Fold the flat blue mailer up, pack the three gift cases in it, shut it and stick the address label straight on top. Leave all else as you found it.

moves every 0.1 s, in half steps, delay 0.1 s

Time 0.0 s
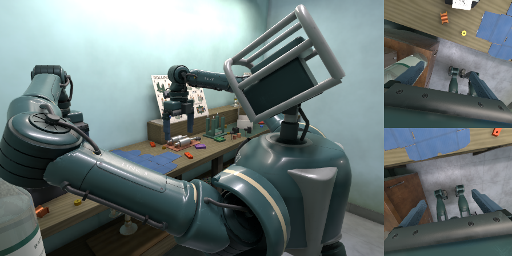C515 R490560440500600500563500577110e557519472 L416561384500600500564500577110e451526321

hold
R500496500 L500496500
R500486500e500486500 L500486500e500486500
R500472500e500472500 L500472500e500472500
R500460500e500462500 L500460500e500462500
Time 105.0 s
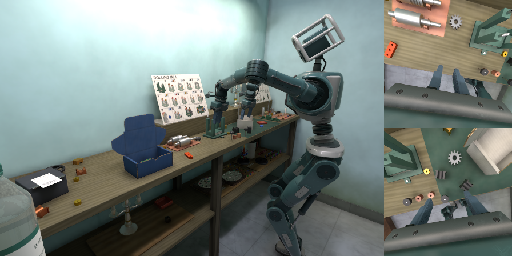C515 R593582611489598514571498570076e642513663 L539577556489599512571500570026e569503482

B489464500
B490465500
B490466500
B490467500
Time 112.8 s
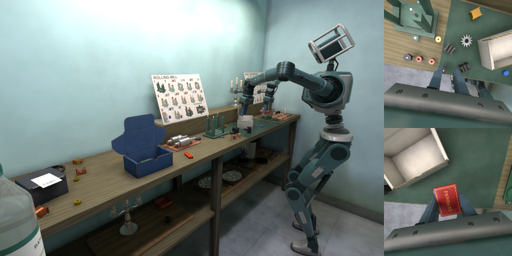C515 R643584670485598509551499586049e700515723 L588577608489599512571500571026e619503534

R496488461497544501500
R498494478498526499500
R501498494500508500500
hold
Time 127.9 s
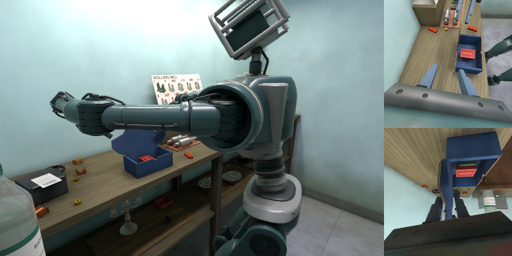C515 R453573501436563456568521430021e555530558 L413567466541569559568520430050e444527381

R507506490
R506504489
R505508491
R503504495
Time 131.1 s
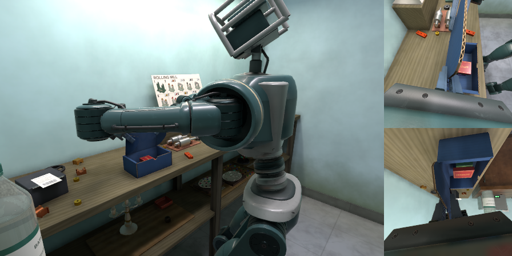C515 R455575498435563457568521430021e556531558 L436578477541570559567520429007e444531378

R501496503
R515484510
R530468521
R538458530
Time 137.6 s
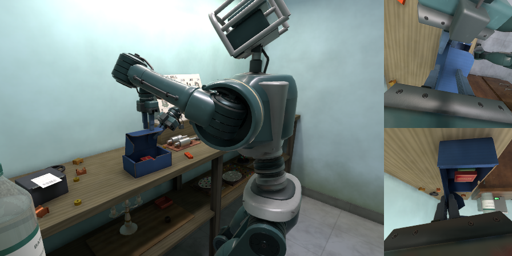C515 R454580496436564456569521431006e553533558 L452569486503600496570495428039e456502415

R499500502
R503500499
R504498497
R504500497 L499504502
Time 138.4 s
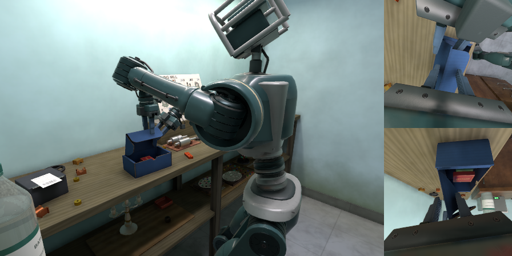C515 R457578498436564456568520430036e558532559 L453572486505600495570493428040e456504416

R530468537
R509492546498498499500
R486518551495496497500
R474548536492492493500
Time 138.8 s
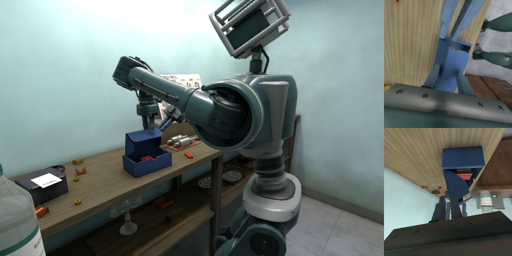C515 R461573507437563455569520430003e565532560 L453572486505600495570493428040e456504416

R471570512489488492500
R470578500489488492500e455540487
R470578500490488490500
R473576499490488490500
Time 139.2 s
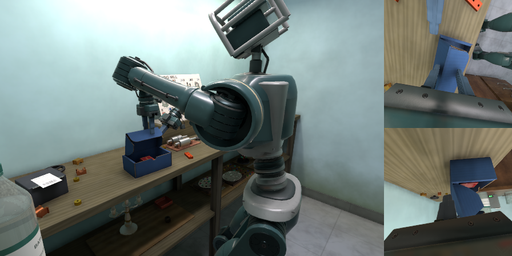C515 R456586510444563446575511434000e558539558 L453572486505600495570493428040e456504416

R472572496489488492500
R475558484492486493500
R478542470497484496500
R481528465500484500500
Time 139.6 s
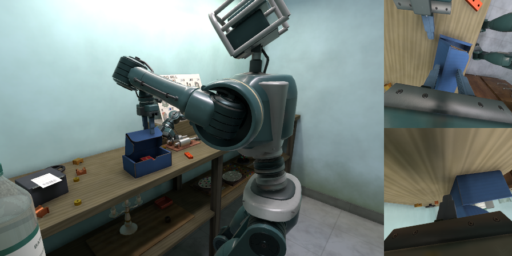C515 R450601508454562436581500442000e547549553 L453572486505600495570493428040e456504416

R484520466500486500500
R489512478500492500500
hold
hold
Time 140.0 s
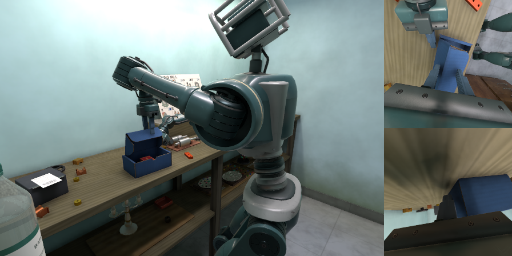C515 R446606501461562432587500450000e540553548 L453572486505600495570493428040e456504416

hold
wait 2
R501500503
hold
hold
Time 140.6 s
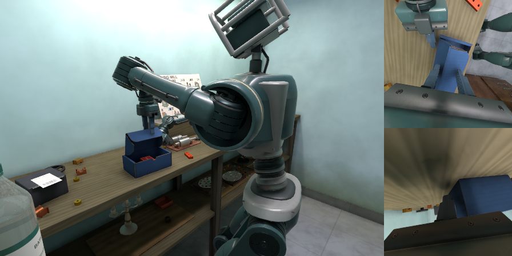C515 R447606502461562432587500450000e540553548 L453572486505600495570493428040e456504416

hold
R504500497500504500500 L505510496509500509500
R507500495500508500500 L511518488517500518500
R507500495500506500500 L516520483523502524500
L514520483525502525500
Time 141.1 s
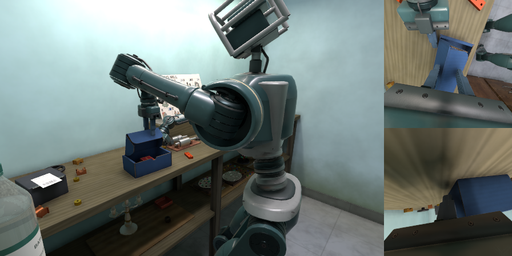C515 R447606501459562433585500447000e542552549 L454574485498600501570502428040e455502412

L513522484526500523500e500468462
L513524484526500523500
L512526486525500525500
L511526488523500524500
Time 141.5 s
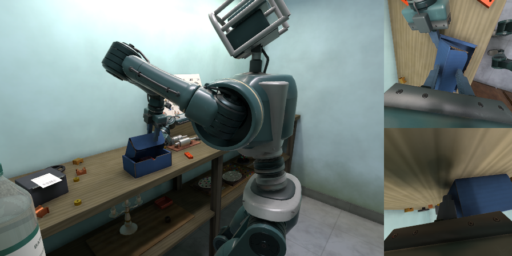C515 R448606501458562433585500447000e542552550 L458578481478595523566532432040e455494402

L509524491521500520497
L506522494518500517496
L503514499510500510509
hold
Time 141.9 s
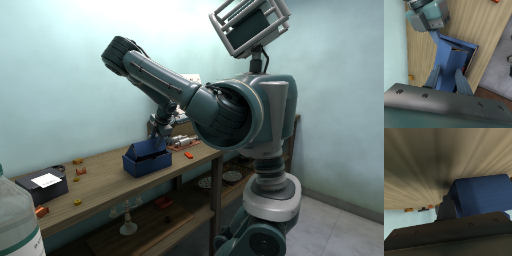C515 R448606501458562433585500447000e542552550 L459582479465587536560550438037e455493402

hold
hold
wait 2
L493510501508504507500
L489518499515508515500
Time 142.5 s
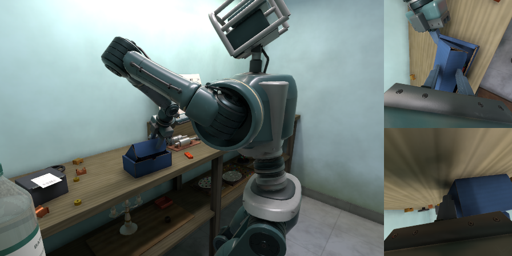C515 R448606501458562433585500447000e542552550 L460583479464586537559551438039e455493402

L491524495519504519500
L496524495523500521500
L499522497522500519500e486542509
L498518499517500516500e490536510
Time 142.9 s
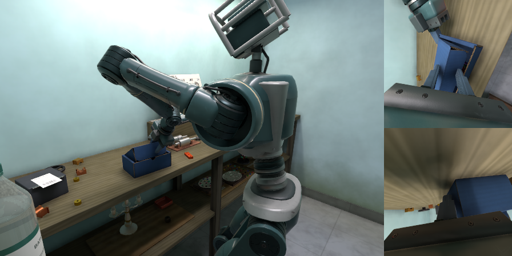C515 R448606501458562434584500447000e542552550 L459587478455575549550567444040e452500401

L497510501509498509500
hold
hold
L496502503494500494500
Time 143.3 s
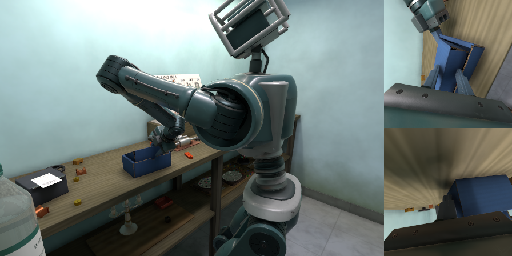C515 R448606501458562434584500446000e542552550 L460589477450567555545574450040e451504403

L497502501486500488500
L496500500482498483500
L496500500482498483500
L497500501484498487500
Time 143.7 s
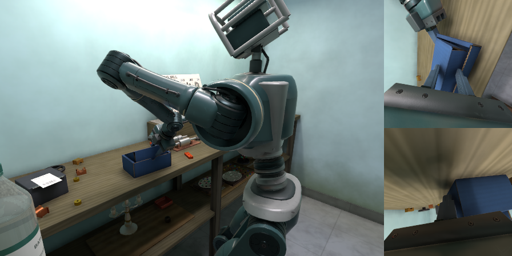C515 R448606501458562434584500446000e542552550 L460589477456575549550566444040e452500402

L497500501488500489500
L496500503492500493500
hold
hold
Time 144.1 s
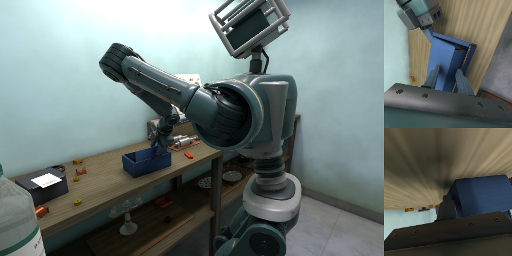C515 R448606501458562434584500446000e542552550 L460589477462583542555556438040e454497402

L497504501491500491500
L498508499480498482500
L501508498475498480500e504496509
L502508496474500477500e494516503
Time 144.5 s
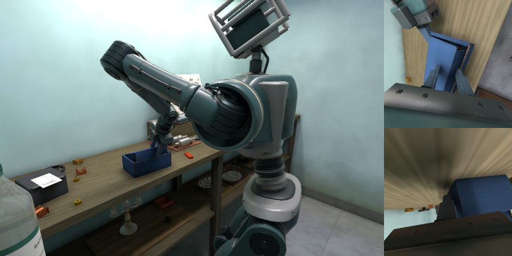C515 R448606501458562434584500447000e542552550 L460590476469589533560545434039e455495404

L502508496475500475500e491524504
L502508496473500474500
L503508499473500474500
L503510499475500475500
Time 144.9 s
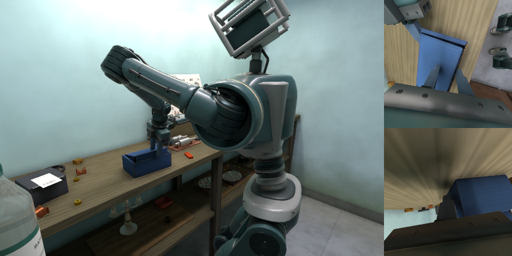C515 R448606501458562433585500447000e542552550 L461591476484597517565523428039e453499404

L503512499474500477500
L503512499476500478500
L503516499482500483500
R502498505500502500500 L503518499488500489500
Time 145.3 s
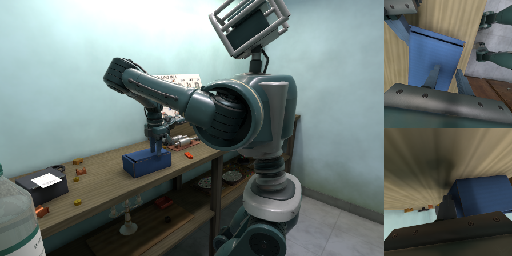C515 R448606501458562433585500447000e542552550 L461593475501600498567498426039e452506409

R509488525500510500500 L502512501493500492500
R517476548500518500500 L500504500497500496500
R532458551500520500500 L501484498e504484497
R543440542500518500500 L498460492501500498461
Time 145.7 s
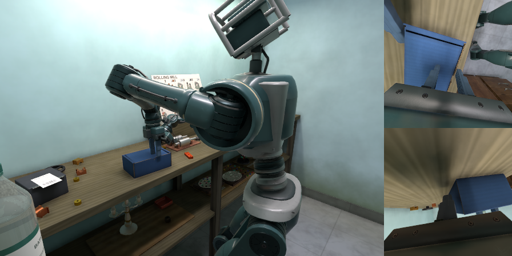C515 R451602508452562438579500439000e551548554 L461594475507599492567490426039e453508411

R552426530500516500500 L485454469511500492500
R555422520500516500500e573444525 L470464443520498488500
R555422512501516498500 L458472425525498484500
R555424500501514498500 L455474419526498482500e482512361
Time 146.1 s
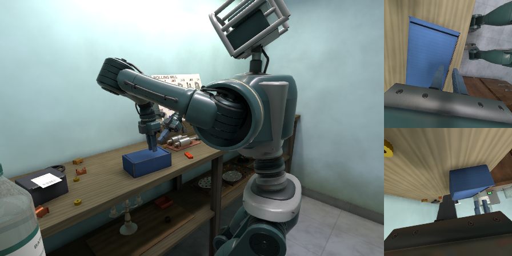C515 R462586514444562445571501429000e567537560 L457586467513599502567493426012e448506391

R543442466501508498500 L456476417527498480500e493520365
R531464430501504498500 L459476421526500482500
R522478409502502496500 L465480434522500485500
R518484407 L475486450517498489500
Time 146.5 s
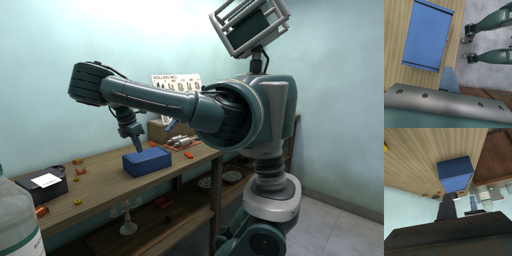C515 R471575504442563449566501425000e571531561 L448580449527594522567498426000e448511364

R515488426 L486492475
R511492447499500497500
R504496471
R501500489
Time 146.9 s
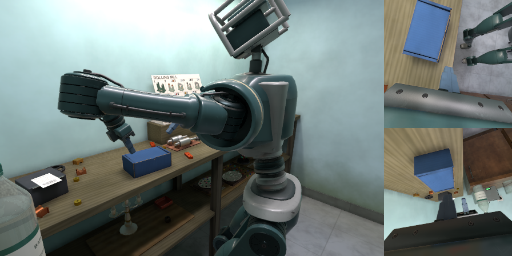C515 R473572490442564449566500425000e566529560 L445579445530591527567500426000e449513359

hold
hold
L482502488503494511536
L462506477506486523500
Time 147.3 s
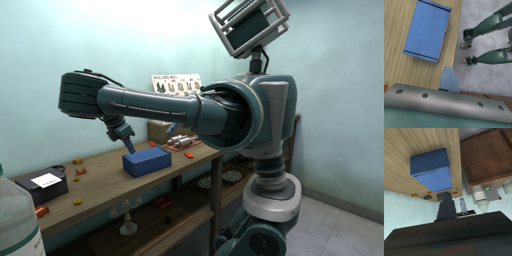C515 R473572489443564449566500425000e565529560 L445579445529592528568501426000e449513358

L454506471507482529500e519490456
L453506470508482532500e521490457
L451506469508482532500
L451504469508482532500
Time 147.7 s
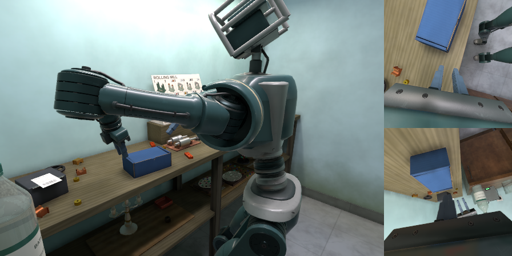C515 R473572489443564449566500425000e565529560 L436580439507594534574518435026e452512350

L449504468508480532500
L451504469508480532500
L451502469508482532500
L451502469508482532500e517524468
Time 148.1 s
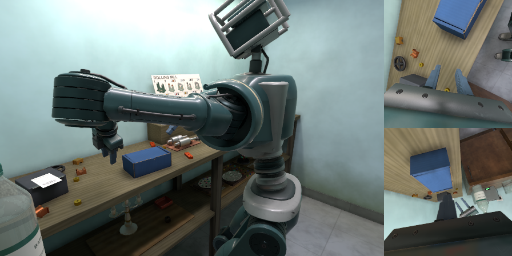C515 R473572489443564449566500425000e565529560 L425581432480590539575540448036e457513341

L450502466508482532500e518530467
L450502466508482532500
L451502464506480531500
L453502465505480532500
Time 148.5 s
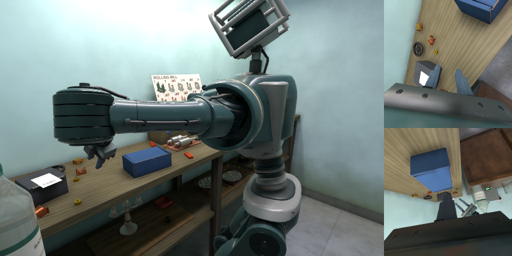C515 R473572489443564449566500425000e565529560 L413582424451578540569562463036e461520333

L452500467507482533500
L452500467508482532500
L453500465508482532500
L454498464508482532500
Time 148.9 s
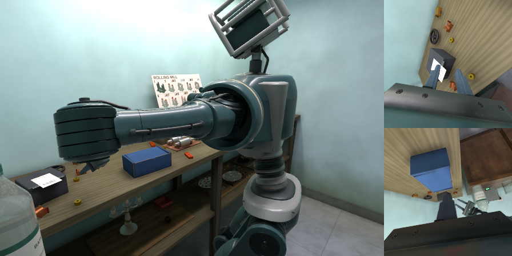C515 R473572489443564449566500425000e565529560 L404582418432564536558577474036e463524331

L458498468507482529500
L466498475506486523500
L483500486501492514500
hold
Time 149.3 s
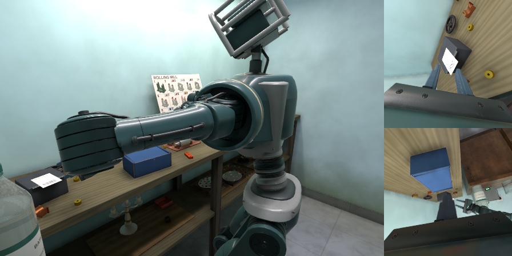C515 R473572489443564449566500425000e565529560 L395582411416546529544589485036e463528330

L500498500
hold
L497504501502500501500
L485520499503498504500
